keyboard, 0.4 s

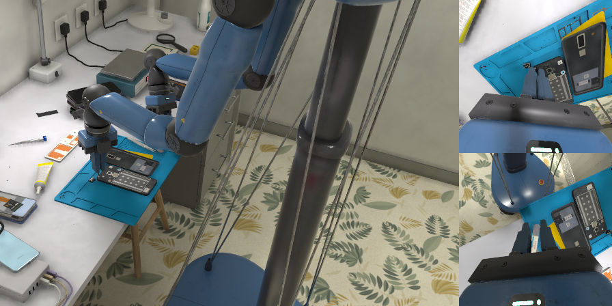R -80 920 1325, 22 88 -42, -52 -26 -81, 22. L -252 941 1159, 0 100 0, 79 0 62, 7. Base. Camera 989, 8 59 80, 99 -13 0

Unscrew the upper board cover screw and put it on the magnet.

L> f1 z15
